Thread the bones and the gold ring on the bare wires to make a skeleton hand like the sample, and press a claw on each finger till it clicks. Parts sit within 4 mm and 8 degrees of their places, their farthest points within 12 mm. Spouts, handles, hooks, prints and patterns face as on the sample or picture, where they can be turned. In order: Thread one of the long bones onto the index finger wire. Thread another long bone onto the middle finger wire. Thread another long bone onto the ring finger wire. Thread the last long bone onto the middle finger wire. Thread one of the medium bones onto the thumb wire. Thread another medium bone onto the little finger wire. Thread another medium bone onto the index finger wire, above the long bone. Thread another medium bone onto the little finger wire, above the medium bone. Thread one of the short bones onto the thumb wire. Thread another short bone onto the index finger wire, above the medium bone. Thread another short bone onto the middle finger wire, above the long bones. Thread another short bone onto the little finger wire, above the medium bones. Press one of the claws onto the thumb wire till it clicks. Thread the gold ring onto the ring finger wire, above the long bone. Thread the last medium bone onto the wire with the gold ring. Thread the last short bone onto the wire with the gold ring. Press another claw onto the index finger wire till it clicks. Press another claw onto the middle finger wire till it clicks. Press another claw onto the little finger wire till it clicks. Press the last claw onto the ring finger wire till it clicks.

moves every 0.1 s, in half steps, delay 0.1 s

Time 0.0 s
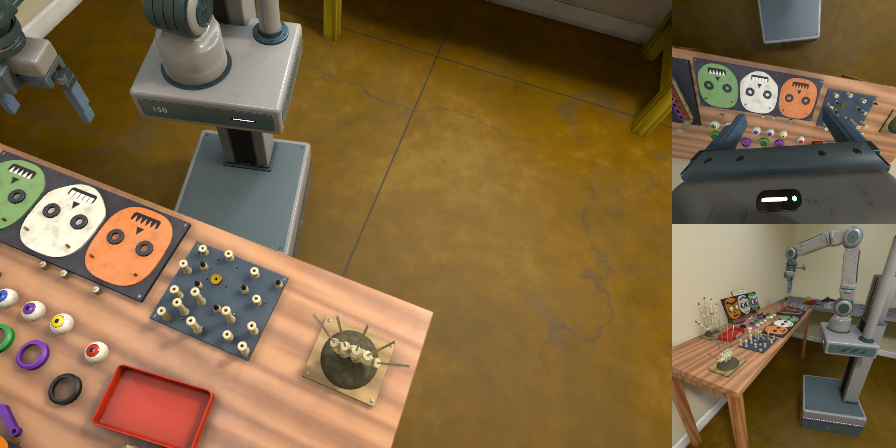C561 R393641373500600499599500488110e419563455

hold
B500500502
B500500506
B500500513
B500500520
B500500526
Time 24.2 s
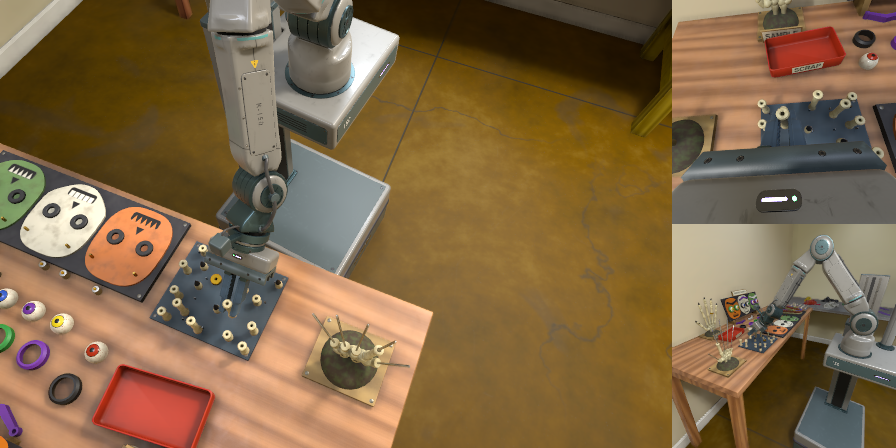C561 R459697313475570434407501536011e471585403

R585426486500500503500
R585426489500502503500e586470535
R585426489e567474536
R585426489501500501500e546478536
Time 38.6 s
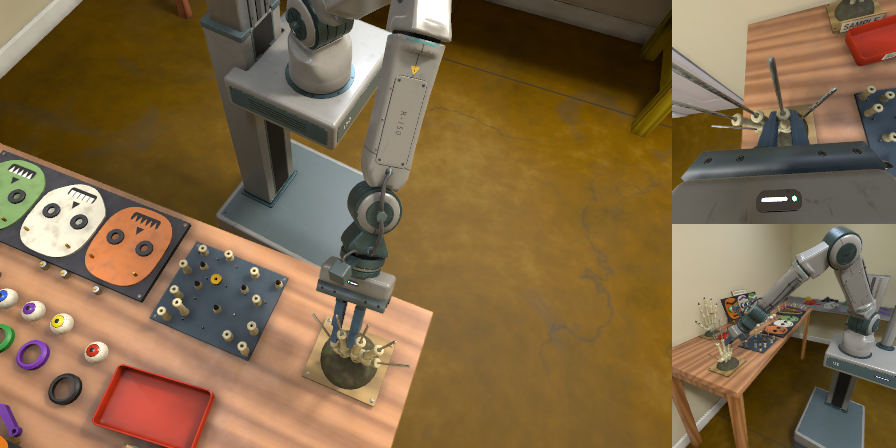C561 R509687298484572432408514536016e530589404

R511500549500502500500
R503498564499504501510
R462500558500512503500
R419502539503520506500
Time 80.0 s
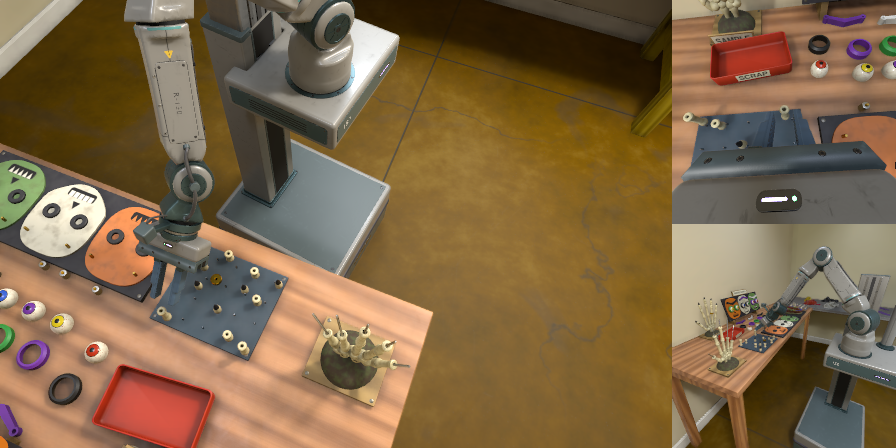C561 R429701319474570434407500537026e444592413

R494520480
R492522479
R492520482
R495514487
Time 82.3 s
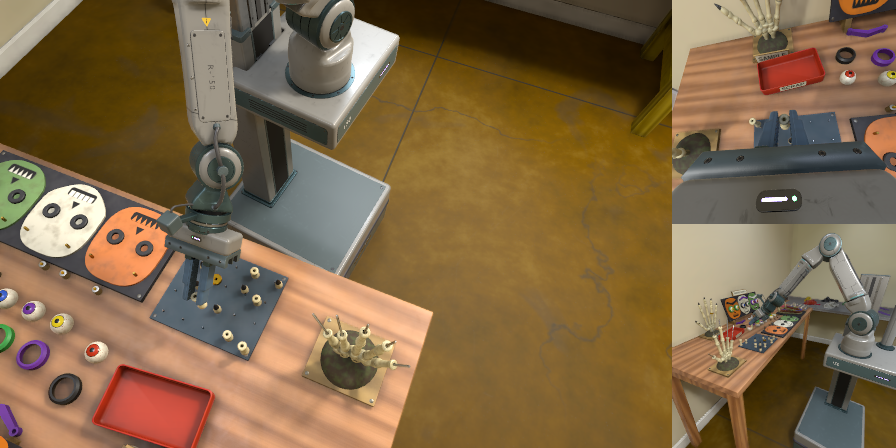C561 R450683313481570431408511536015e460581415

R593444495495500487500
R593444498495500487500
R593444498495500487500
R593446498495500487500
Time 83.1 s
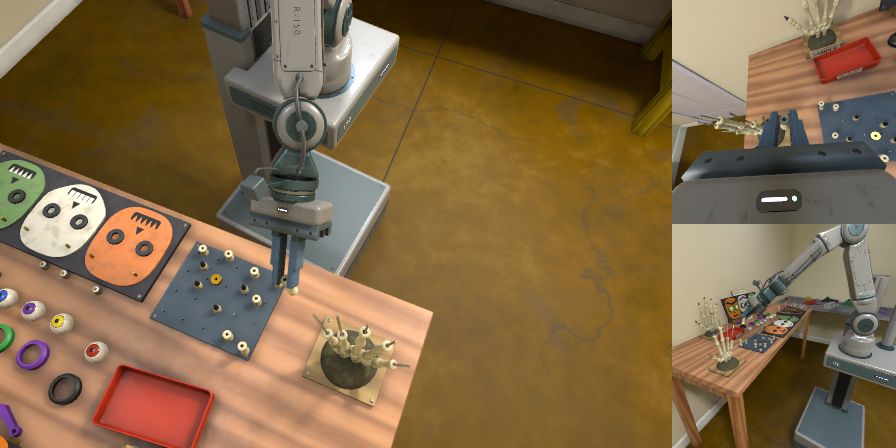C561 R488660313493567426411529535015e487569425

R538478498
R524486498500500497500
R511494500
R503498500
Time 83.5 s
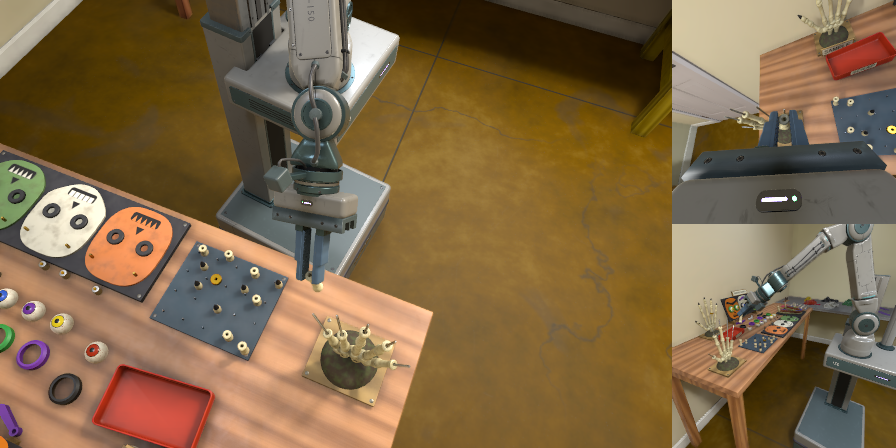C561 R496656312495566425412533534015e490568428

R501500501
hold
hold
hold
hold
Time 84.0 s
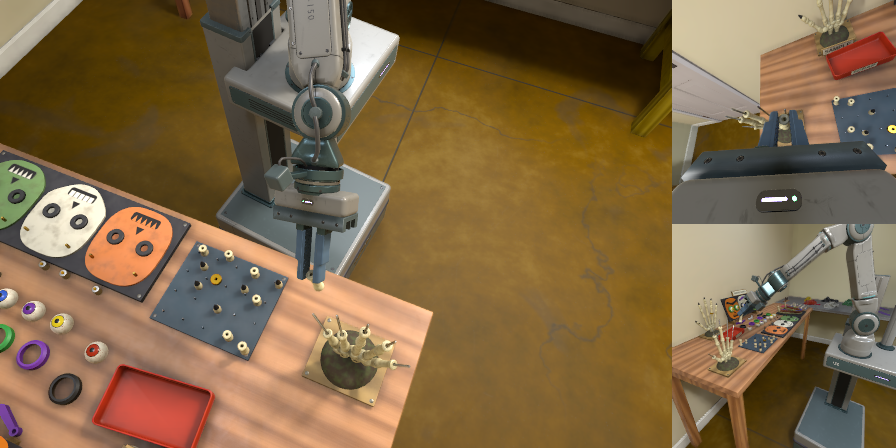C561 R496656312496566425412533534015e490568428

R495500490
R491502478
R486504465500498500500
R483506459
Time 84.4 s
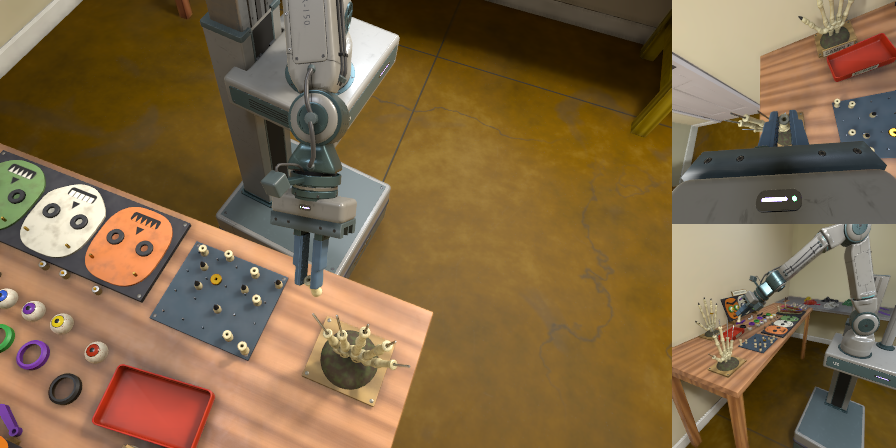C561 R495656309496567425412533534015e489569426

R489512468499498501500
R499518480
R507518493
R506520497
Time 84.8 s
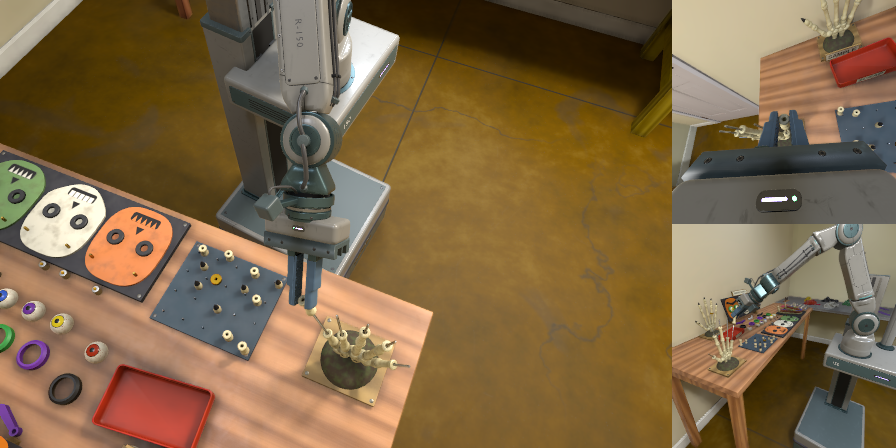C561 R494659304496566425411532533015e488571420

R508528497
R513538495
R517554494
R518562492
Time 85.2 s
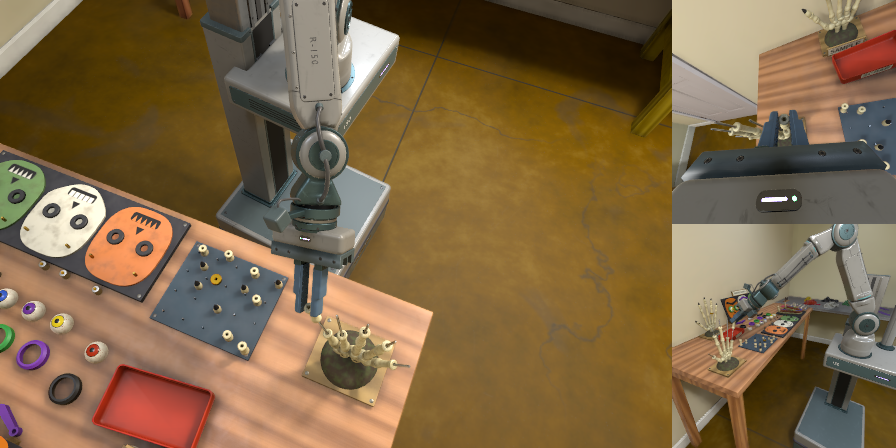C561 R496666303496566425411532533015e488573416

R520556491
R517544494
R511530497
R507520498
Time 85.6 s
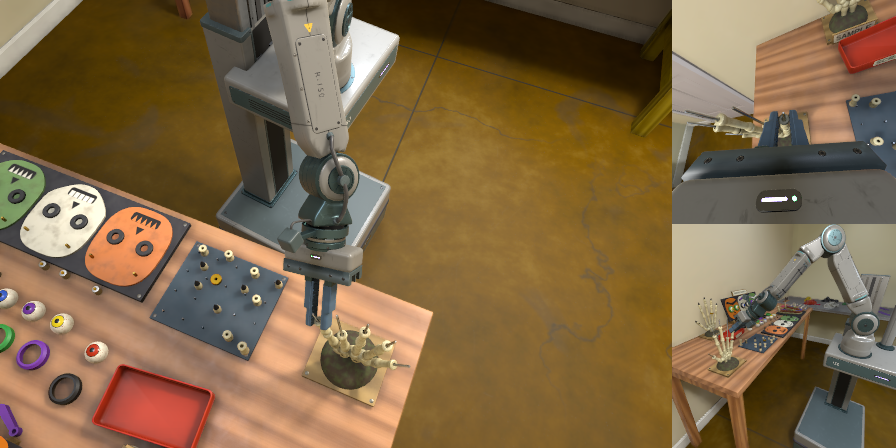C561 R499677301496566425411532533015e483579408

hold
hold
hold
R500500500500500500510
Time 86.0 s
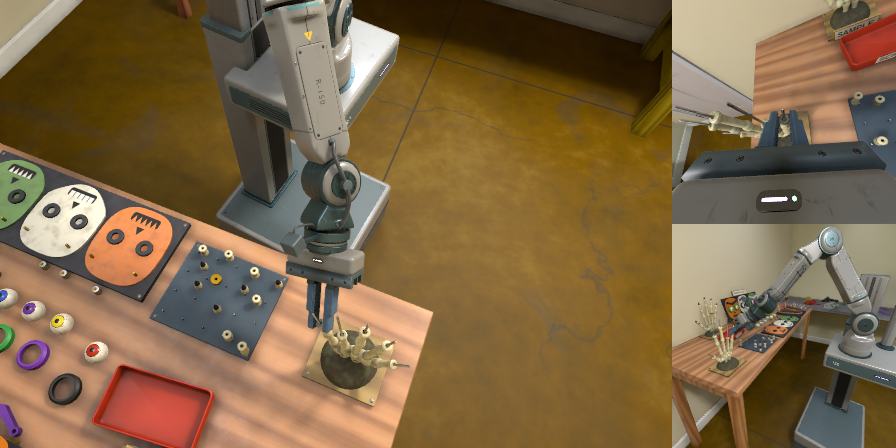C561 R500678301496566425411532533015e482580406

R500500500500500500506
R500500503
R505500513
R509500525
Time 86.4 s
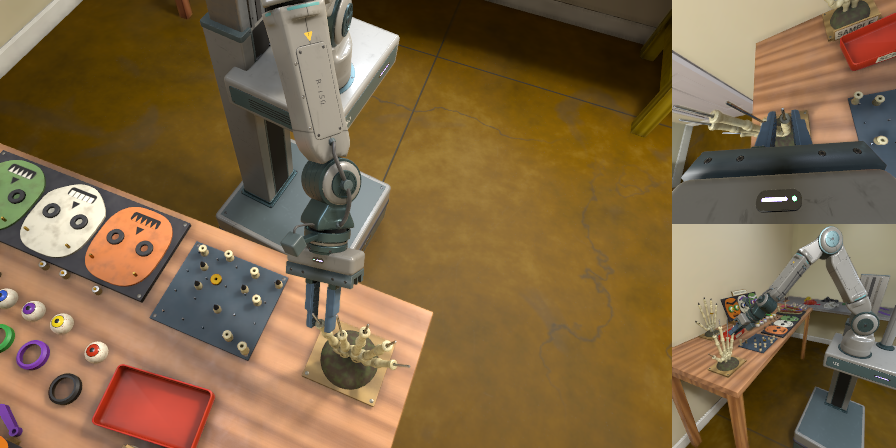C561 R500679301496566425411532533021e482580406

R511502552501500501500
R505506573503500503505
R477516580507500507500
R443528575510500510500
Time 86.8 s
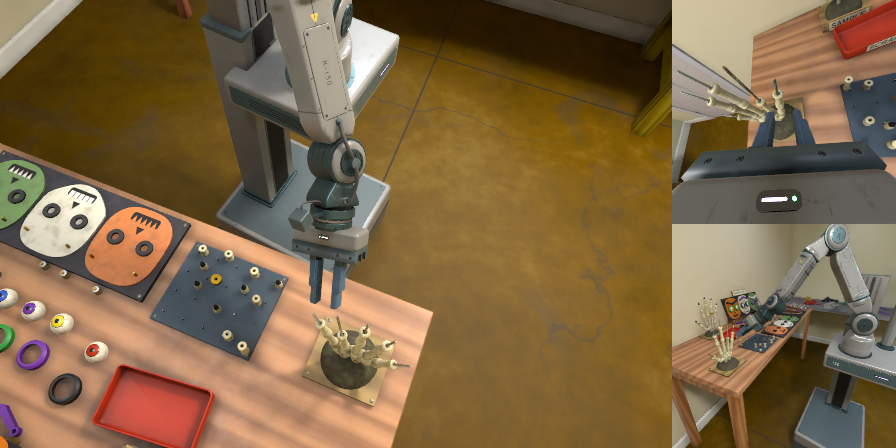C561 R501679311495567426411531533026e482577411

R421534571512500511500
R416534569513500512500
R414534567514500511500
R415534566514500511500
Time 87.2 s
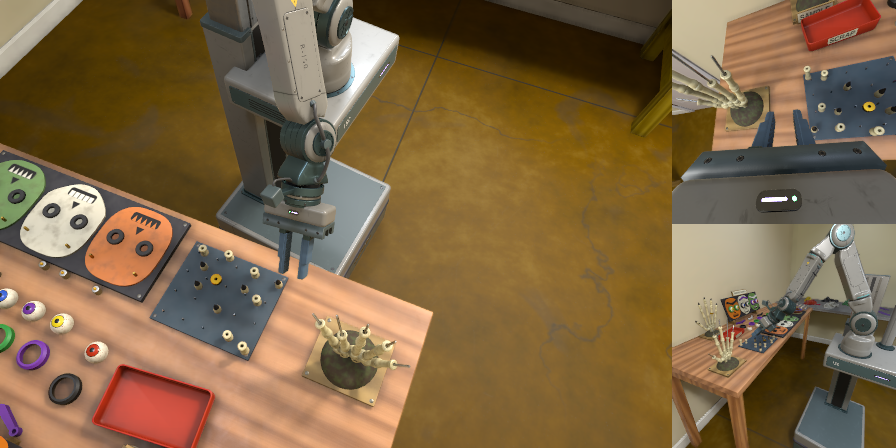C561 R485686328489573432409520536026e478574418

R414534567513498512500
R417534567513498512500
R417534564513500512500
R421534560513500512500
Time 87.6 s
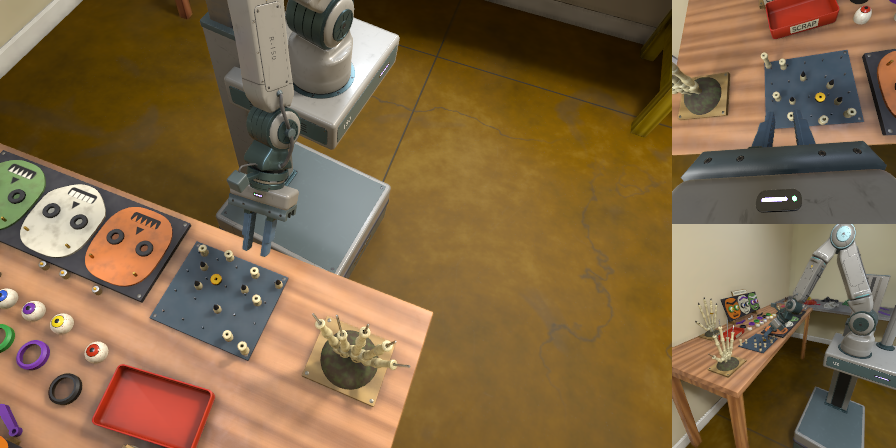C561 R467694342483577439407508536026e472573422

R436540544510500510500e452516498
R455544524506500506500e440526487
R475538509503500503500e449528484
R490526499e467522485
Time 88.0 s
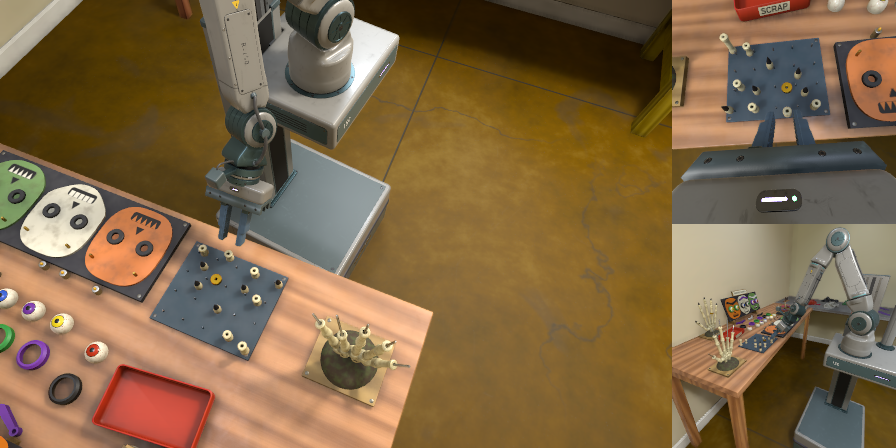C561 R454702349479580444407501536026e463576422

Re483512492
hold
hold
R503500500
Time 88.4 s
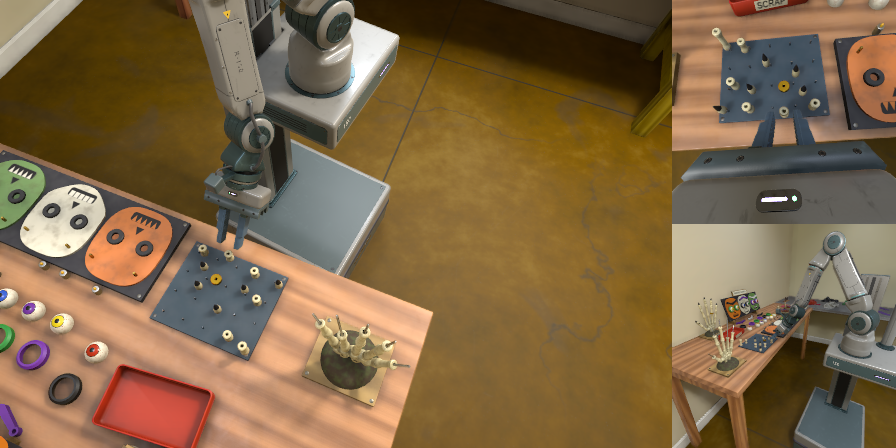C561 R454704349478580444407500536026e458579420

R501502499
R498508496
R495514490500502500500
R493522485
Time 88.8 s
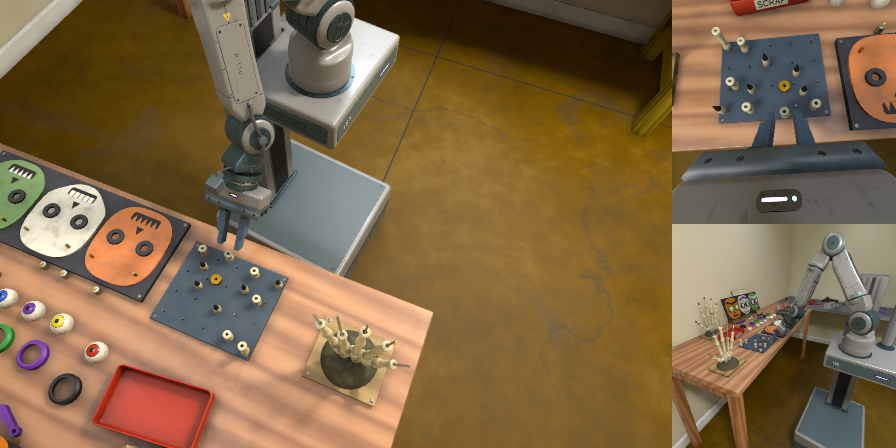C561 R454705348478580444407500536026e458579419

R491526480
R493524485
R494514489
R498506496
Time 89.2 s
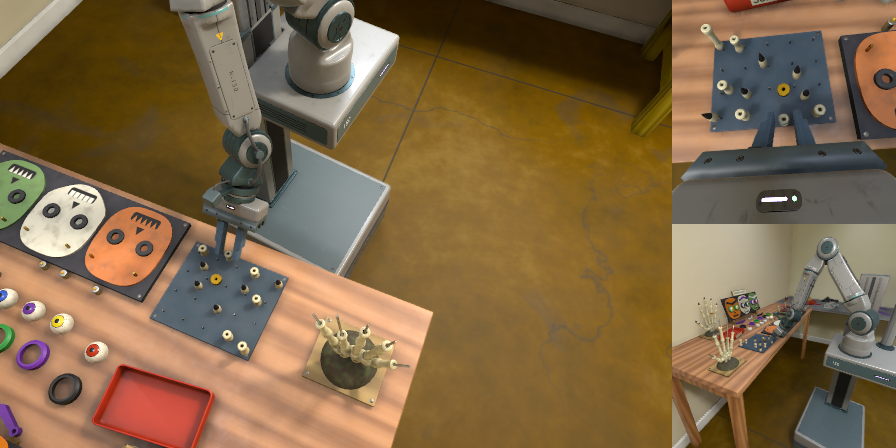C561 R452710345478580444407500537026e454584415

hold
hold
R501500499500500500474
hold
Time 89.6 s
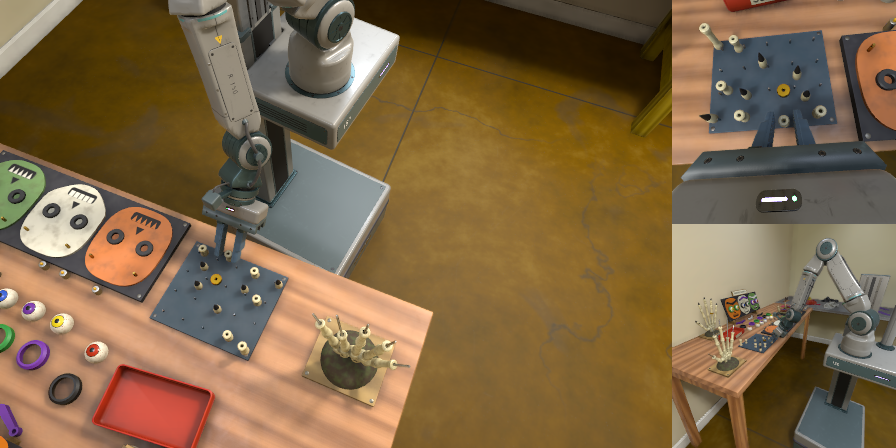C561 R452711345478580444407500537026e454585414

R500500500
hold
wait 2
R500486500
R504470498
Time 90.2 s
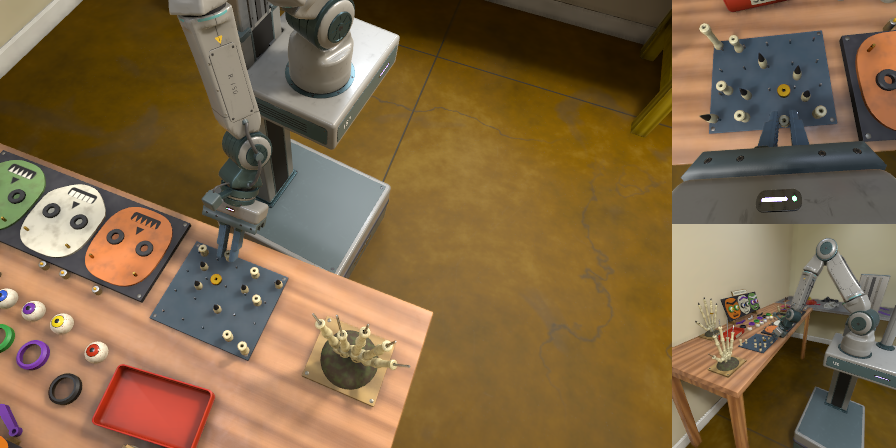C561 R452711344478580444407500537015e454585414

R517450491502500504500
R535440478503500508500
R561450462505500513500
R581466450506500517500
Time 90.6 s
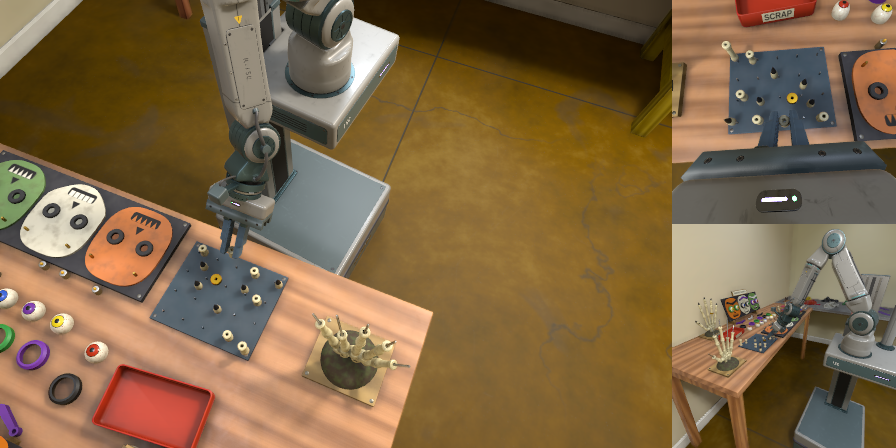C561 R457700341475579445407496537015e465578417

R590476442508500518500e594500462
R593478442508500518500e575508464
R593478445508502518500e558516464
R593478445508500518500
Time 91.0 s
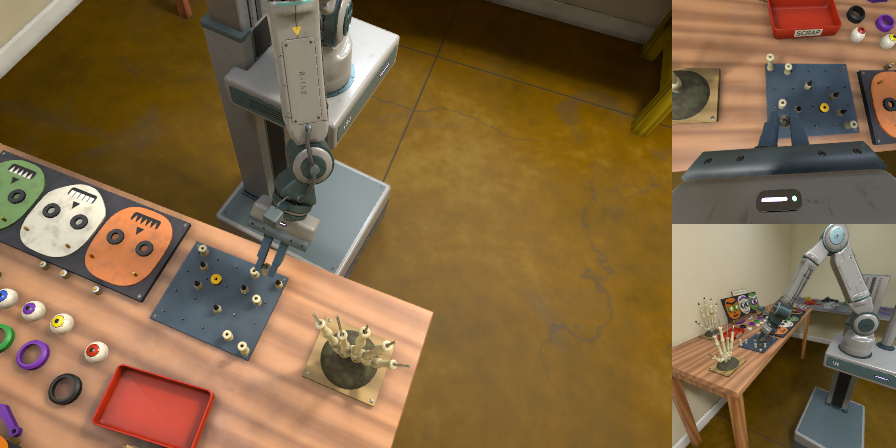C561 R476695330465578448408483536015e484577410

R592478444508500518500
R591478445508500518500
R593480445508500518500
R593478445508500518500
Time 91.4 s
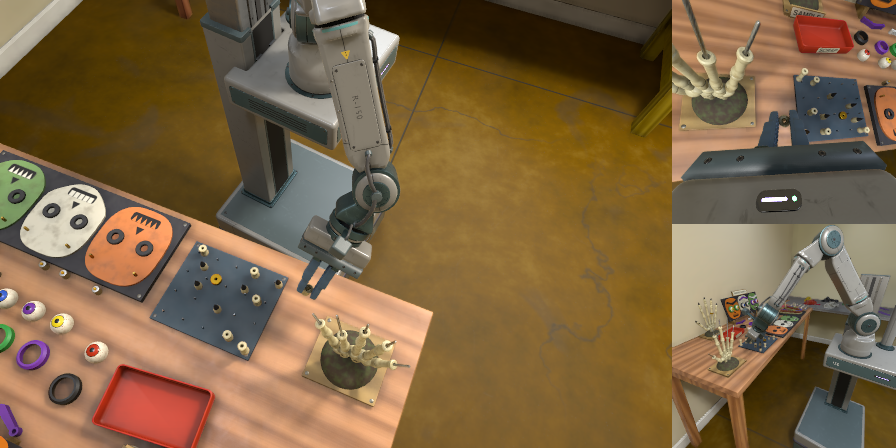C561 R496690319455576453412469535015e494582402

R592478444508500518500e547546451
R592476444506500517500e548552449
R590478442505500518500e557558452
R592476444506498520500e565564454
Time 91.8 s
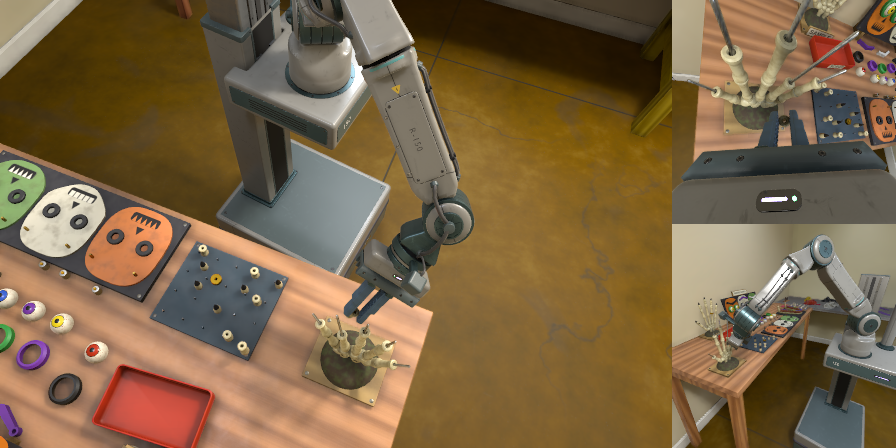C561 R515685307445572457417456533015e505591392

R592478444506498520500
R588478445506500517500
R577480451505500515500
R563482460503500511500
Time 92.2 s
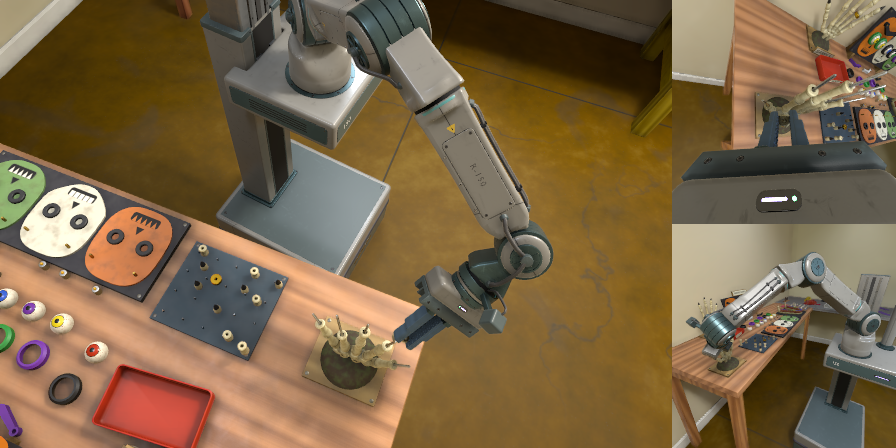C561 R534681296436566461423444530015e520606383

R542486473500500508500
R524492484500500506500
R510496493
R503498497
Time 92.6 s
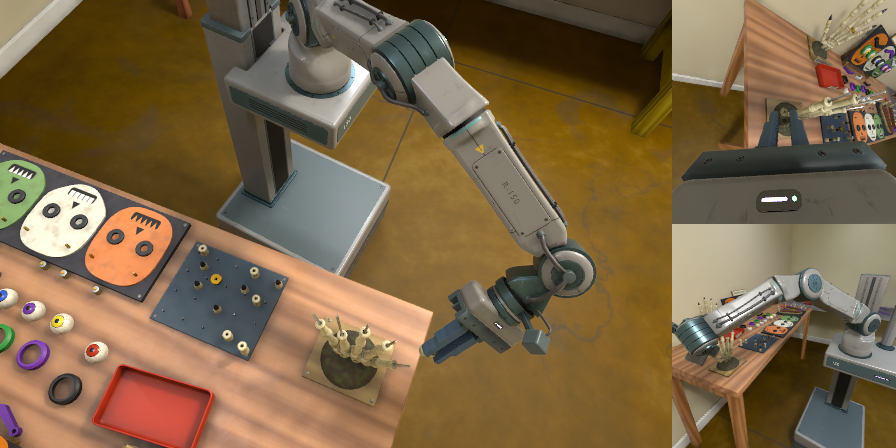C561 R542679291432563462426439530015e530618380

hold
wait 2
R495500490
R491500478
R484504471
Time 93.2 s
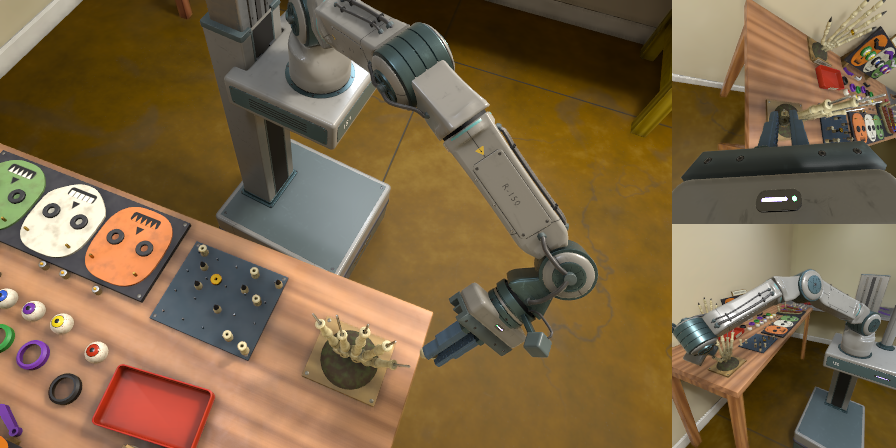C561 R542678290432563461426439529015e530619380

R479508472497498500500
R481514485
R483516498
R485518505
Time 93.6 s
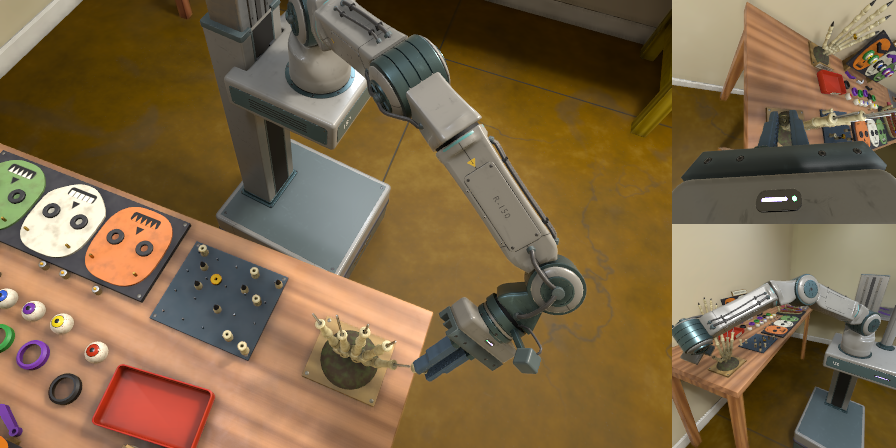C561 R539680285433562460426439530015e529622378

R485520507
R480528509
R478532509e480496495
R482526508
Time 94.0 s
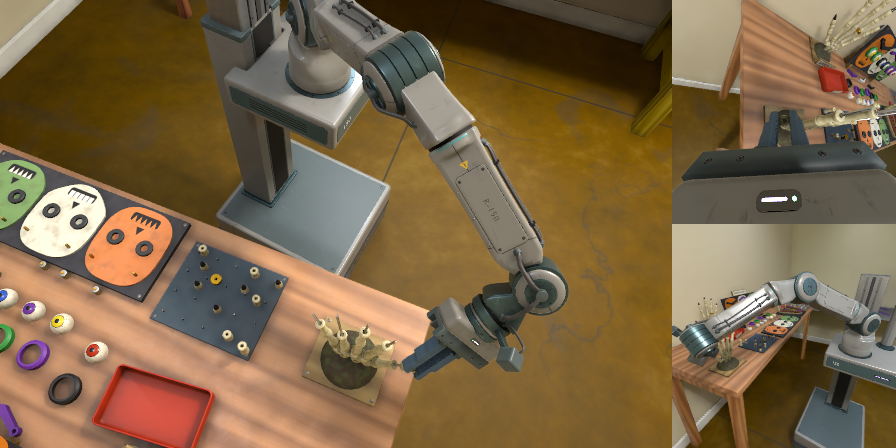C561 R535686287433562460426439530015e527620378

R486516506
R494508503
hold
hold
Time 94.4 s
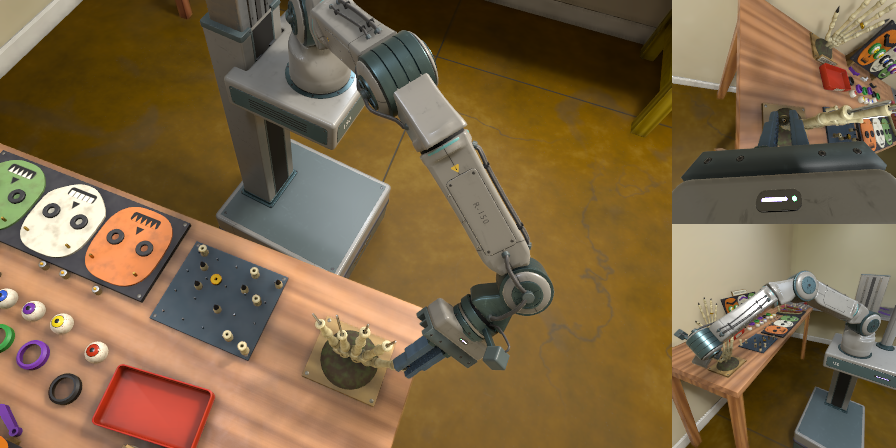C561 R532689288433562460426439530015e524620377

R500500500
R500500500500500500510
R500500500500500500506
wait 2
R500498503
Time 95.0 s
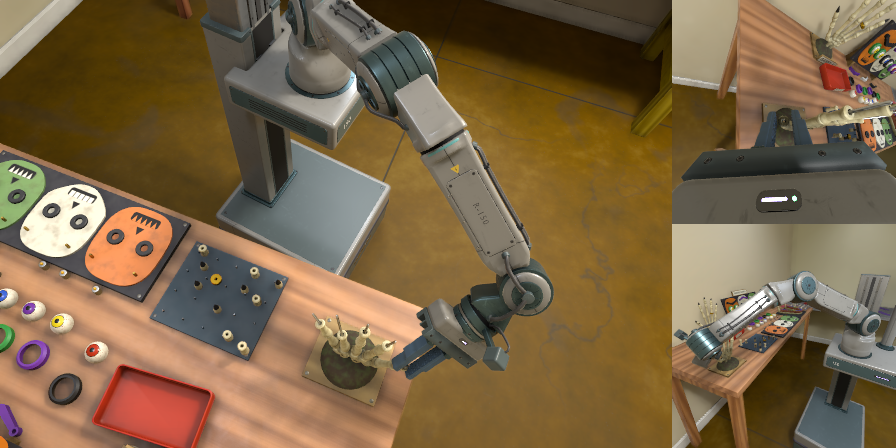C561 R532689288433562460426439530021e524620377

R505498513
R509500528
R510500553500500497500
R502502574498500496505
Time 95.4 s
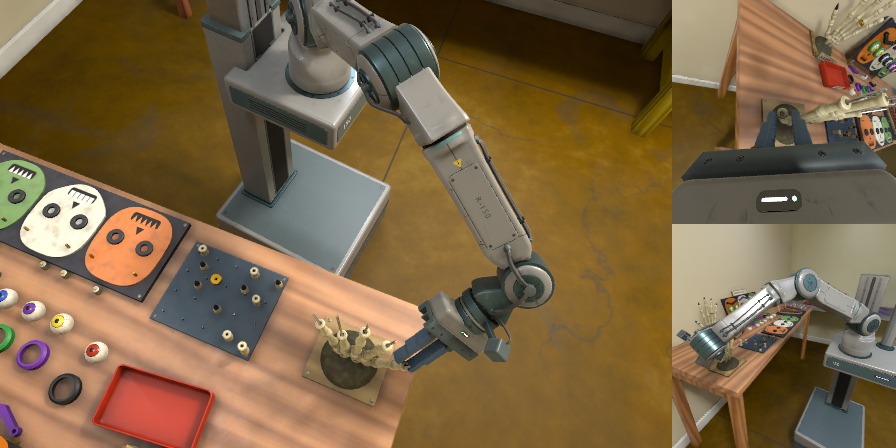C561 R534689292433562460426439530021e524618378

R467504576494500492500
R431508567493500487500
R408510559491500483500e430422539
R407510558491500483500e430430539
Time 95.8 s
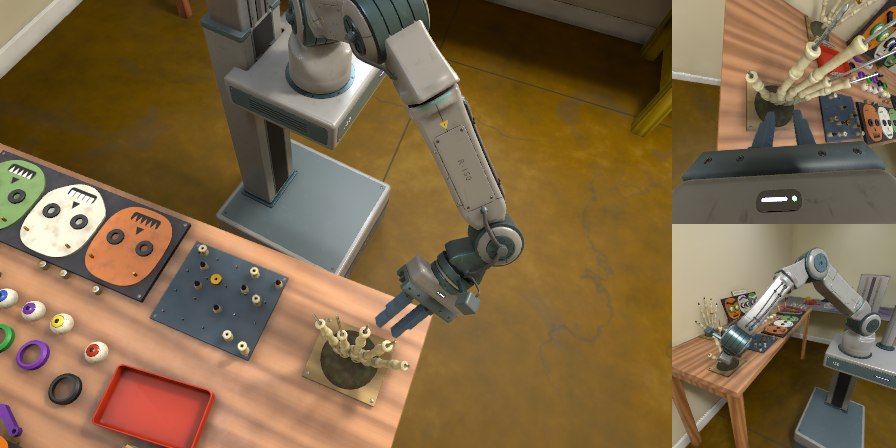C561 R525690306438565457422446532026e518602385

R407512558491498483500e437438543
R408510556491498483500e445444547
R407510558491500483500e449450548
R405510556490500485500e453456547
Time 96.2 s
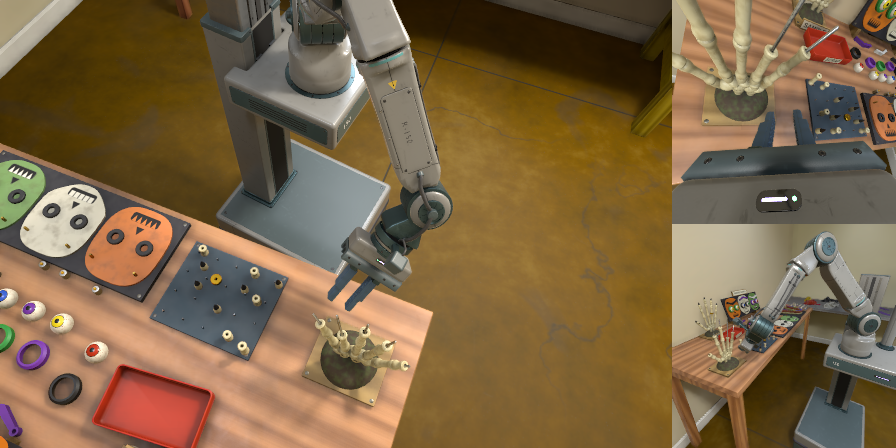C561 R505692318446569451416459534026e505589394

R407510555491498486500e455460545
R408510556493498485500e455464545
R408510556491500483500e453470544
R408510556490500485500e449476540
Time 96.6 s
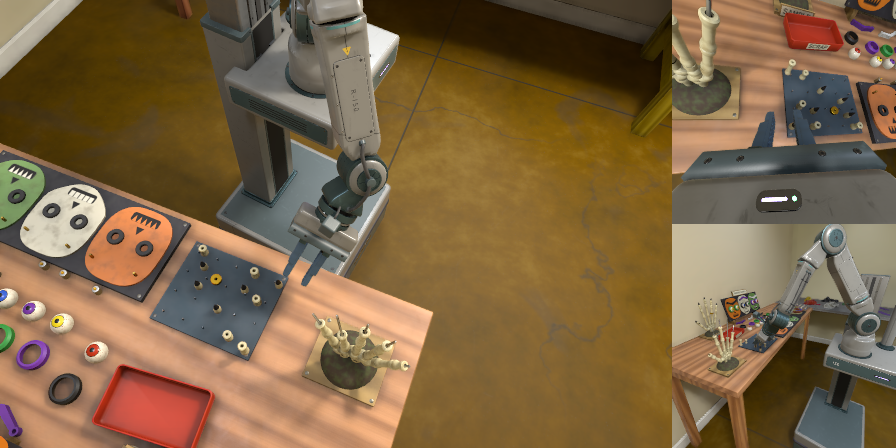C561 R485695329455571446411471536026e495580404

R408508556490498485500e442480538
R408508556491498483500e433484539
R407510555491498483500
R412510552490498485500
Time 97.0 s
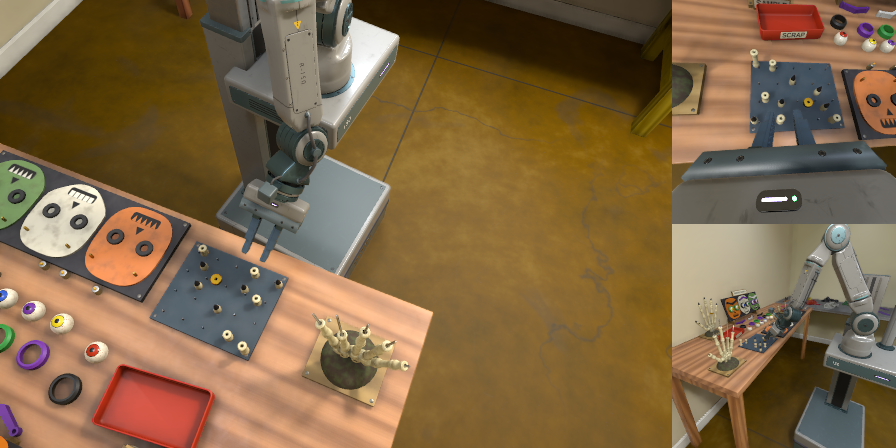C561 R465697341464572441408484537026e483576412

R433506541493500487500
R453504530494500492500
R464504521496498493500
R464504521496498493500e440508531
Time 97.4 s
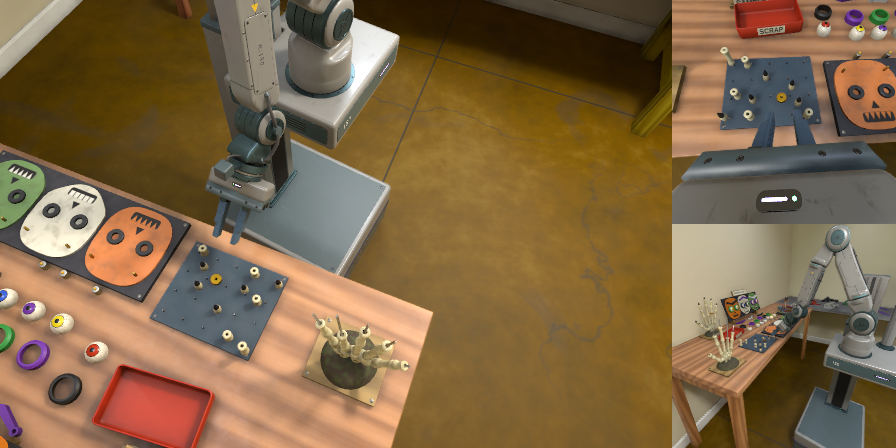C561 R452698349470572437407493537026e470575419

R461508521496500493500e412518543
R457520517496500493500e380538548
R459528511496500493500e377552546
R472526504e413544525
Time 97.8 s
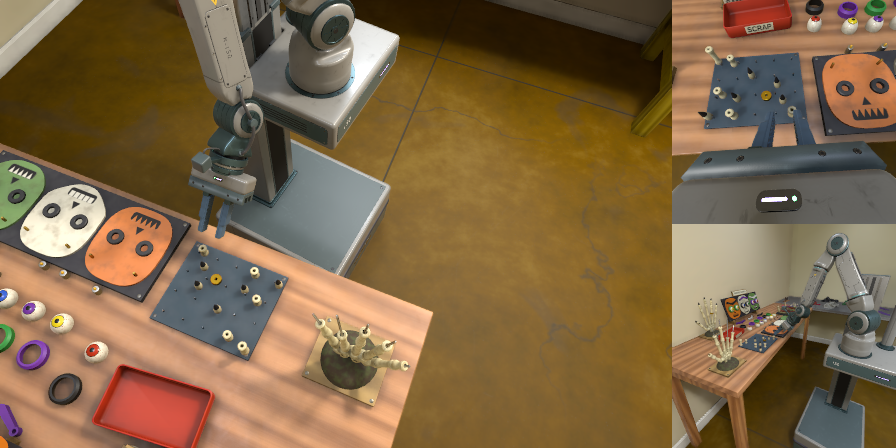C561 R444701353474571435407499536026e452579427

R489520497e456530503
R498512496e486514495
Re497506497
hold
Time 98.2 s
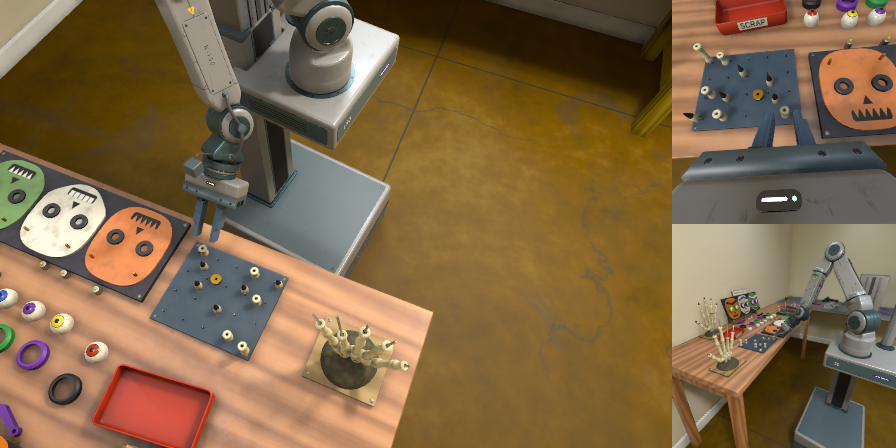C561 R441705352474571434407500536026e440586429

hold
R498508493
R495514487e477522492
R491522480e464534491
